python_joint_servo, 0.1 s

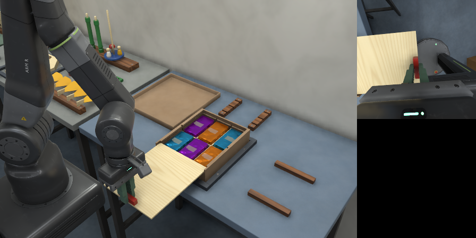R joints 53 23 128 -1 29 39, 157 -241 66, -1 0 -100, -100 3 1, 12. Torso joints 434. Base. Camera -235 -764 768, 61 53 -59, 63 -77 -4
arm.servo_j([0.928, 0.403, 2.240, -0.011, 0.501, 0.680])
arm.gripper.move(0.012)
torso.move(0.434)
base.move(0.000, 0.000, 0.000)

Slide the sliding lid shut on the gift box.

arm.servo_j([0.880, 0.413, 2.222, -0.005, 0.508, 0.724])
arm.gripper.move(0.000)
